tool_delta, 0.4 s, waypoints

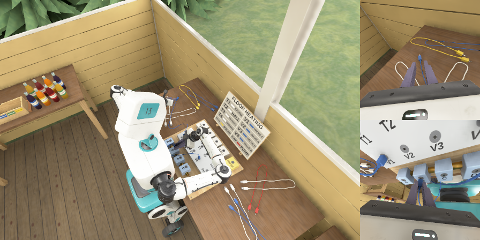R -134 1286 727, -71 71 3, -3 1 -100, 15. L -171 1294 1186, 31 64 70, 91 0 -41, 27. Base. Camera 1383, -7 80 60, 100 8 0

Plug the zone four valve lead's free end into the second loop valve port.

R504500503500501500485 L500500500 B500500500
